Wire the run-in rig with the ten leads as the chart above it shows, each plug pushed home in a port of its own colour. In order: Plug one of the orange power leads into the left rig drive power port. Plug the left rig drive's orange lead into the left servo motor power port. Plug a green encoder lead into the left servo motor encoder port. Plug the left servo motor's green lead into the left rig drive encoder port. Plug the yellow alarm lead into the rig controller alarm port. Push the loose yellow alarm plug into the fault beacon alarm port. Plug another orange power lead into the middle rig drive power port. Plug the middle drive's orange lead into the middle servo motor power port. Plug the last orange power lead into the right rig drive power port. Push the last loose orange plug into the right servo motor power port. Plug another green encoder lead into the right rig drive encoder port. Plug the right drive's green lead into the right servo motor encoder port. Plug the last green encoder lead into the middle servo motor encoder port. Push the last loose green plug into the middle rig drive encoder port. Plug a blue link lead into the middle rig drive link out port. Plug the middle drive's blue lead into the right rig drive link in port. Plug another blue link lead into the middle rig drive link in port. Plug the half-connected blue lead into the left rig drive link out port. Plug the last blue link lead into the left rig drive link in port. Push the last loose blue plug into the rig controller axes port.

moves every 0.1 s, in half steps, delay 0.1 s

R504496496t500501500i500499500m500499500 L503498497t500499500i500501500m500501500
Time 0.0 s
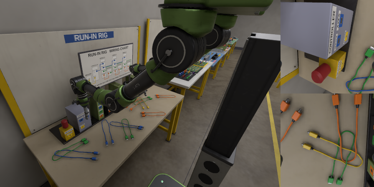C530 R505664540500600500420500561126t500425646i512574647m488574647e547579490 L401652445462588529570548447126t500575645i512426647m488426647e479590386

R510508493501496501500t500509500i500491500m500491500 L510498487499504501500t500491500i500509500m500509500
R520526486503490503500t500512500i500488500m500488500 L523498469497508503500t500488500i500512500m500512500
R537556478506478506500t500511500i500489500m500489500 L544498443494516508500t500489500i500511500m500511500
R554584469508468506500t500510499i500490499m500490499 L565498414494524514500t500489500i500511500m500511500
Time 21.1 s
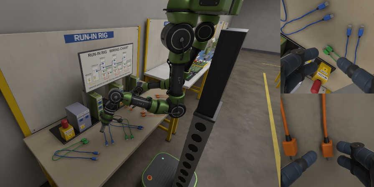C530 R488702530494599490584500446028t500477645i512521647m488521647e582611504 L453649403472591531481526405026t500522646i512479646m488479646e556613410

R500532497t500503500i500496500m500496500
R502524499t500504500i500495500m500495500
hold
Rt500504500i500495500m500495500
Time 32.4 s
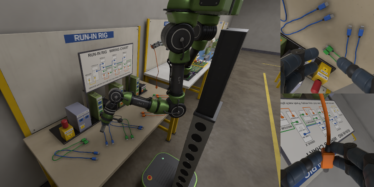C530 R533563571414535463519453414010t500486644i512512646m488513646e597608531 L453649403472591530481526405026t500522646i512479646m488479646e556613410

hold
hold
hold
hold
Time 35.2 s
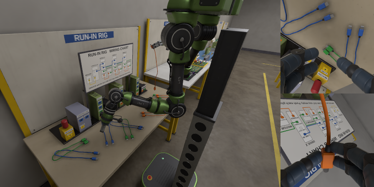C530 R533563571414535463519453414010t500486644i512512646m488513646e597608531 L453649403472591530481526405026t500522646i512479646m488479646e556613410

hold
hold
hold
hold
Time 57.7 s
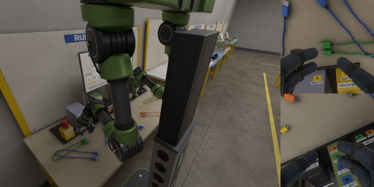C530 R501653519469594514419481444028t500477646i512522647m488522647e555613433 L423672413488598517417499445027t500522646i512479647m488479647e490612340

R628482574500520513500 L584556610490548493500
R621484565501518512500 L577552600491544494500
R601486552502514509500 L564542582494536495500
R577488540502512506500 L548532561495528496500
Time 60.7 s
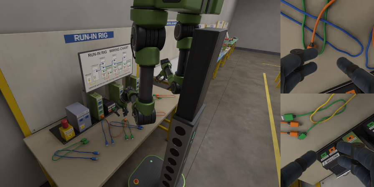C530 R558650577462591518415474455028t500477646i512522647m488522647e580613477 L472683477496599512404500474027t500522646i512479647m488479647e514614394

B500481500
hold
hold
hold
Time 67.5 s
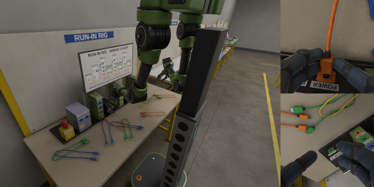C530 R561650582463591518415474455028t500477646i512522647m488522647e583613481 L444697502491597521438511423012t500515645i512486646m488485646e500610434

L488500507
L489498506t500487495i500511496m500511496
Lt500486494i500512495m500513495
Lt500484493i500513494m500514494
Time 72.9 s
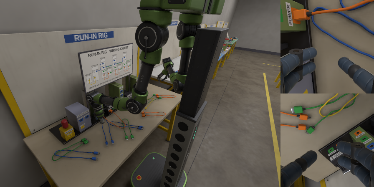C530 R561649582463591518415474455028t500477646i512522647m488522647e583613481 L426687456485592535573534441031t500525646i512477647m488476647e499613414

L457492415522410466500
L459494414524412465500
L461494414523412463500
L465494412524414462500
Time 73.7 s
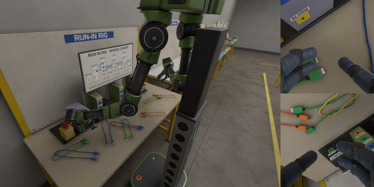C530 R561649582463591518415474455028t500477646i512522647m488522647e583613481 L413686429484589543594501534031t500525646i512477647m488476647e488611405

L477496408522416456500
L480498408522416456500
L478498409521416455500
L478498409522416452500
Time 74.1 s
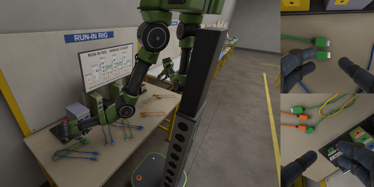C530 R561649582463591518415474455028t500477646i512522647m488522647e583613481 L410685415484587546566474570031t500525646i512477647m488476647e483609398

L478498409522416452500
L478498409522418452500
L481498410520418450500
L478496409520418450500
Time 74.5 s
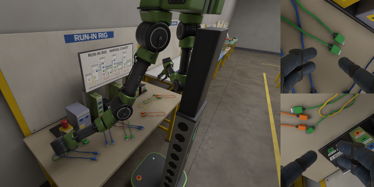C530 R561649582463591518415474455028t500477646i512522647m488522647e583613481 L406685401486586550520453586031t500525646i512477647m488476647e479606390

L478494409519418449500
L476490411519420449500
L475488412519420449500
L473486413519420449500
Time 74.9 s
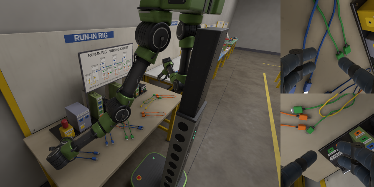C530 R561649582463591518415474455028t500477646i512522647m488522647e583613481 L402685387487584553469446578031t500525646i512477647m488476647e477603383

L471482414518420447500
L468478417520420446500
L468476417520420446500
L467476422519424449500
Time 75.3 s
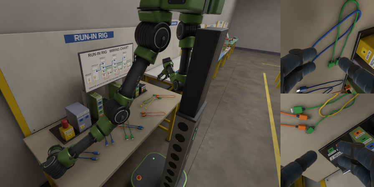C530 R561649582463591518415474455028t500477646i512522647m488522647e583613481 L397682374488582556426455550031t500525646i512477647m488476647e476601379

L469476428517430453500
L476480441513444461500
L481484454510456470500
L489490471504474482500
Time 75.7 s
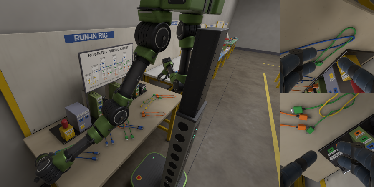C530 R561649582463591518415474455028t500477646i512522647m488522647e583613481 L392679363488579560405474515031t500525646i512477647m488476647e475600376

hold
hold
hold
L504498502500500500500
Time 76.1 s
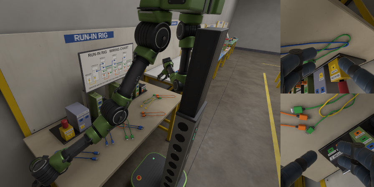C530 R561649582463591518415474455028t500477646i512522647m488522647e583613481 L391678361487579560402480507031t500525646i512477647m488476647e475599375

hold
L504498505
L509500518494504502500
L517502540487512502500
L528506571476520505500
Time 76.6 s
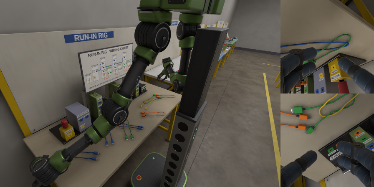C530 R561649582463591518415474455028t500477646i512522647m488522647e583613481 L391679362488580559402480508031t500525646i512477647m488476647e477601378

L537508597469530505500
L546512623463538507500
L551514636458544506500
L552516645456546505500
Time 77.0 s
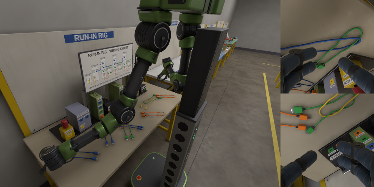C530 R561649582463591518415474455028t500477646i512522647m488522647e583613481 L396681376494589546406480526031t500525646i512477647m488476647e488609392

L550516649457548502500
L543516650459550498500
L533518649462550496500
L520526639466544495500
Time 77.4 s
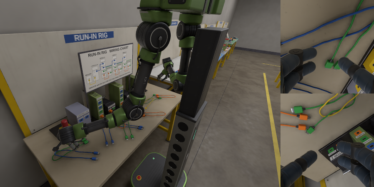C530 R561649582463591518415474455028t500477646i512522647m488522647e583613481 L404684399503597524416489554031t500525646i512477647m488476647e498613403

L510538622474534495500
L505546584485522496500
L501548549
L503536520
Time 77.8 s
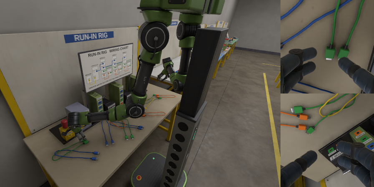C530 R561650582463591518415474455028t500477646i512522647m488522647e583613481 L406690417509599509428500569031t500525646i512477647m488476647e497613406

hold
hold
hold
hold
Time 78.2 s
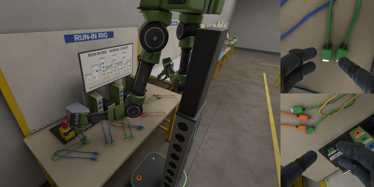C530 R561649582463591518415474455028t500477646i512522647m488522647e583613481 L406693418509599509428500570031t500525646i512477647m488476647e496613407

hold
hold
L498518497498502501500
L495538494
L494554492
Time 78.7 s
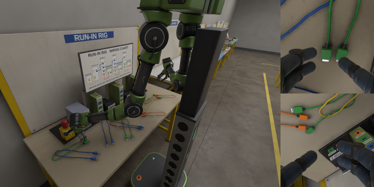C530 R561649582463591518415474455028t500477646i512522647m488522647e583613481 L405694418509599509429500570031t500525646i512477647m488476647e495612407

L492558493500502500500
L498554497500502500500
L503546500
L512532509
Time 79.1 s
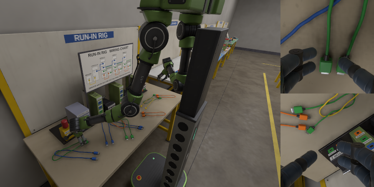C530 R561649582463591518415474455028t500477646i512522647m488522647e583613481 L404703417509599508429500571031t500525646i512477647m488476647e489611406

L519516516
L523506521
L525502521t500495500i500505500m500505500
L520502517i500506500m500506500
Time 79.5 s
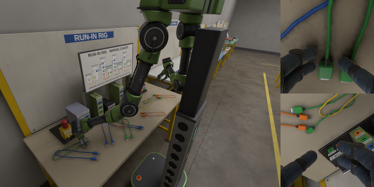C530 R561649582463591518415474455028t500477646i512522647m488522647e583613481 L407707420509599508429500571031t500524646i512477647m488476647e492612407

Lt500494500m500506500
L505502504t500494500i500505500m500506500
Lt500494500i500505500m500506500
Lt500499500i500505500m500502499
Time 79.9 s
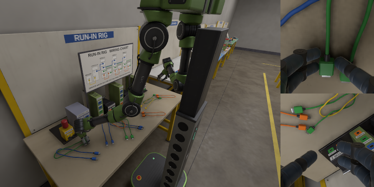C530 R561649582463591518415474455028t500477646i512522647m488522647e583613481 L409707421509599508429500571018t500518646i512483647m488482648e493612407

Li500505500
Lt500501499i500505500
Li500505500
Li500505500
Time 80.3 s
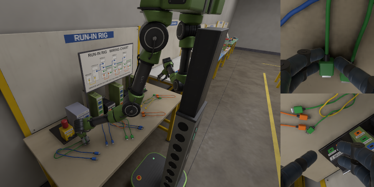C530 R561649582463591518415474455028t500477646i512522647m488522647e583613481 L409707421509599508429500571016t500519646i512488646m488482647e493612407

Lt500495498i500502499m500503499
Lt500492497i500503498m500506498
L502500499t500495499i500500499m500503499
L502496499t500501500i500494500m500499500
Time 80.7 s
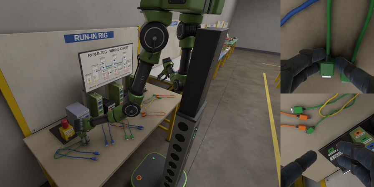C530 R561649582463591518415474455028t500477646i512522647m488522647e583613481 L409707421509599508429500571014t500518645i512489646m488483647e493612407

Lt500504501i500490501m500496500
Lt500504500i500490501
Lt500504500i500494500
Lt500502500
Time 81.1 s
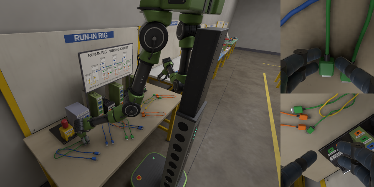C530 R561649582463591518415474455028t500477646i512522647m488522647e583613481 L408707421509599508429500571024t500521645i512480647m488480647e493612407

hold
hold
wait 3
L503498500
hold
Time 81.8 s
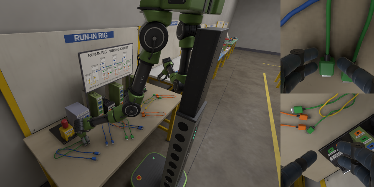C530 R561649582463591518415474455028t500477646i512522647m488522647e583613481 L409706421509599508429500571026t500523645i512479646m488479647e493612407

hold
hold
L508500504500494500500
L513500508501490502500t500496500i500503500m500504500
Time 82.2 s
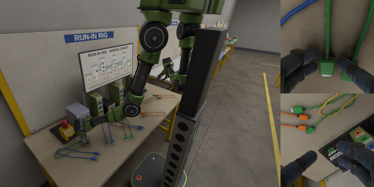C530 R561649582463591518415474455028t500477646i512522647m488522647e583613481 L409706421509599508429500571026t500523645i512479646m488479647e494612407

L513502508501490502500t500495500i500504500m500505500
Lt500495500m500505500
L504500502500496500500t500495500i500504500m500505500
Lt500501500i500504501m500500499
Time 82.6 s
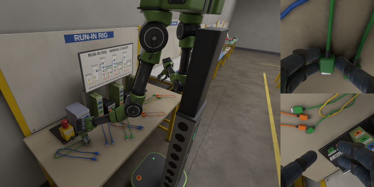C530 R561649582463591518415474455028t500477646i512522647m488522647e583613481 L410707423508599509426500567019t500518646i512483646m488482647e496613407

Li500504500m500500499
Lt500492497i500503499m500506498
L502502499t500484495i500507497m500511497
Lt500480492i500511495m500515495
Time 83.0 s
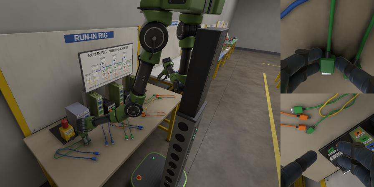C530 R561649582463591518415474455028t500477646i512522647m488522647e583613481 L410707423508599509426500567015t500516645i512485646m488483647e496613407

Lt500484493m500516494
L503496500i500510496m500516495
L507480502
L513464511
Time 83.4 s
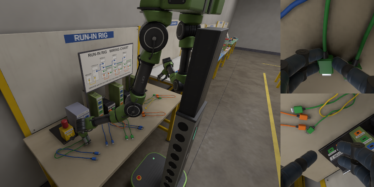C530 R561649582463591518415474455028t500477646i512522647m488522647e583613481 L410706423508599509426500567013t500514644i512486645m488482647e496613407

L525456524
L537456537
L549464546
L554468552
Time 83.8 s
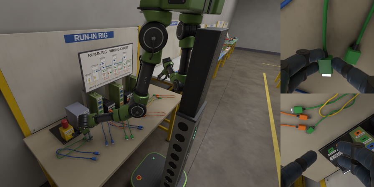C530 R561649582463591518415474455028t500477646i512522647m488522647e583613481 L415700427508599509426500567012t500514644i512487645m488482648e504614408

L556470553
L555466551
L552458546504504499500
L548446542506510498500
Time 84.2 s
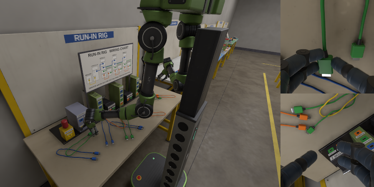C530 R561649582463591518415474455028t500477646i512522647m488522647e583613481 L423695435508599509426500567012t500514644i512487645m488482648e514615408

L543422535516526495500
L537396527525544494500
L531370519536558491500
L524352509542564494500
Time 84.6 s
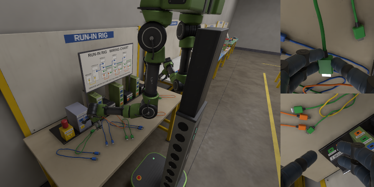C530 R561650582463591518415474455028t500477646i512522647m488522647e583613481 L429681441513598517439494579012t500514644i512487645m488482648e518614408

L521342505548550502500
L523338501554530510500
L524338499557510513500
L527338500558500514500
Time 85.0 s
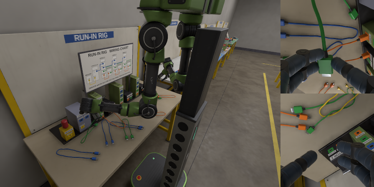C530 R561649582463591518415474455028t500477646i512522647m488522647e583613481 L433657442516591539457470585012t500514644i512487645m488482648e518614408

L526338501555496514500
L523338501554494512500
L518338501549496506500
L516338501543498501500
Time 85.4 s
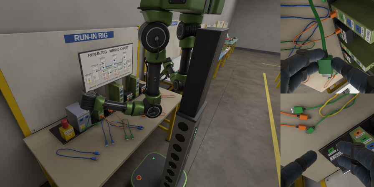C530 R561649582463591518415474455028t500477646i512522647m488522647e583613481 L436631443508577564458445572012t500514644i512487645m488482648e522614409

L513338501540500498500
L513336500538502497500
L512336499538508504500
L510336497539514516500
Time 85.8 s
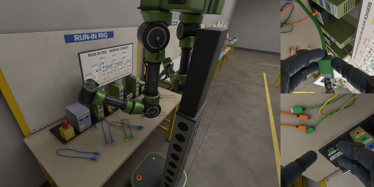C530 R561649582463591518415474455028t500477646i512522647m488522647e583613481 L438606444509562578458432560012t500514644i512487645m488482648e518614409

L508338497540524530500
L505340496541530542500
L502346496541530549500
L502358496538528549500
